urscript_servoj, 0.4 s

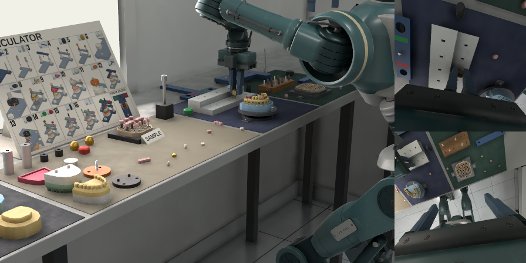R joints 143 39 -103 109 -45 97 -111, 326 -135 290, 0 0 -100, 0 -100 0, 110. L joints 111 22 -117 93 -71 71 -18, 475 83 42, 1 0 -100, -99 -14 -1, 13. Torso joints 272. Base. Camera -822 1534 553, 67 -67 -31, -70 -71 0
servoj([2.4960, 0.6725, -1.7906, 1.9072, -0.7771, 1.6991, -1.9337]) # right
rq_move(0) # right
servoj([1.9286, 0.3908, -2.0357, 1.6287, -1.2475, 1.2425, -0.3190]) # left
rq_move(225) # left
set_torso([0.272])
set_base([0.000, 0.000, 0.0000])

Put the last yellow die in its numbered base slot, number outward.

servoj([2.4970, 0.6714, -1.7898, 1.9039, -0.7759, 1.7014, -1.9349]) # right
servoj([2.0272, 0.4192, -2.0029, 1.6625, -1.1722, 1.3152, -0.2411]) # left
rq_move(236) # left
set_torso([0.271])
